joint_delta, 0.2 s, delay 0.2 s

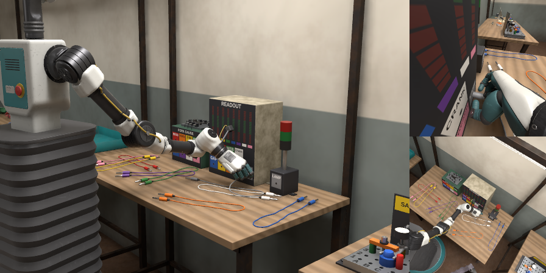R joints 33 13 42 -38 -60 129, 579 -494 884, 52 -17 -84, -31 -95 0, 13, tips 18 27 107, 18 66 107, 6 43 71, -10 40 65, -21 40 56. Torso joints 457. Base. Camera -970 -1414 1435, 79 58 -21, 59 -81 0

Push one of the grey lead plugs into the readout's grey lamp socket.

R501501497502502499499t499501499i500500501m500500505r500500503l500500503 B500500500
